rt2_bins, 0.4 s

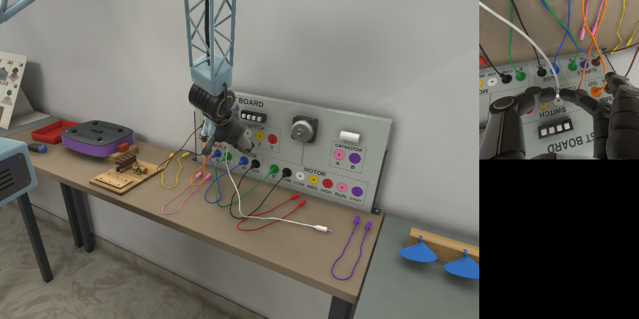R 732 -250 167, 69 6 -72, 18 95 26, 5, tips 0 -18 158, 30 93 177, 0 10 161, -30 93 177. Camera -171 -590 601, 84 29 -45, 34 -94 2

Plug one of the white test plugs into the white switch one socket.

0 159 124 128 128 128 128 255 128 132 125 128 128 128 128 122 122 128 129 127
